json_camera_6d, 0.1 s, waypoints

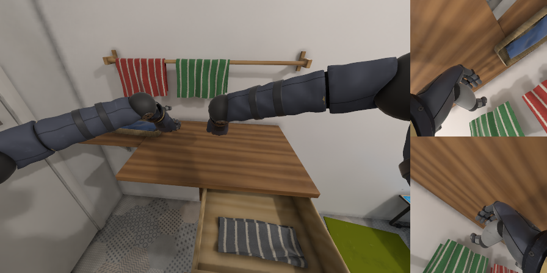R 64 -77 612, 2 -50 86, 0 86 50, 36, tips 15 21 124, 21 73 125, 4 72 125, -12 73 122, -27 75 109. L -146 -90 633, 20 -49 85, 1 -86 -51, 35, tips 15 -21 124, 21 -72 125, 4 -72 125, -12 -73 122, -27 -75 110. Base. Head 0 33. Camera 1218, 0 -84 -54
{"right": {"position": [0.064, -0.077, 0.612], "rotation": [1.000, 0.011, -0.021, 0.001, 0.865, 0.502], "gripper": 0.036, "thumb": [0.015, 0.021, 0.124], "index": [0.021, 0.073, 0.125], "middle": [0.004, 0.072, 0.125], "ring": [-0.012, 0.073, 0.122], "little": [-0.027, 0.075, 0.109]}, "left": {"position": [-0.146, -0.090, 0.633], "rotation": [-0.979, -0.107, 0.171, 0.006, -0.863, -0.505], "gripper": 0.035, "thumb": [0.015, -0.021, 0.124], "index": [0.021, -0.072, 0.125], "middle": [0.004, -0.072, 0.125], "ring": [-0.012, -0.073, 0.122], "little": [-0.027, -0.075, 0.110]}, "base": [0.000, 0.000, 0.000], "head": [0.001, 0.575]}

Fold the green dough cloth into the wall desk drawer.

{"right": {"position": [0.066, -0.087, 0.629], "rotation": [1.000, 0.013, -0.019, 0.001, 0.795, 0.607], "gripper": 0.036, "thumb": [0.015, 0.021, 0.124], "index": [0.021, 0.073, 0.125], "middle": [0.004, 0.072, 0.125], "ring": [-0.012, 0.073, 0.122], "little": [-0.027, 0.075, 0.109]}, "left": {"position": [-0.143, -0.100, 0.650], "rotation": [-0.979, -0.109, 0.170, -0.017, -0.795, -0.607], "gripper": 0.035, "thumb": [0.015, -0.021, 0.124], "index": [0.021, -0.071, 0.125], "middle": [0.004, -0.071, 0.125], "ring": [-0.012, -0.073, 0.122], "little": [-0.027, -0.075, 0.110]}, "base": [0.000, 0.000, 0.000], "head": [-0.006, 0.576]}
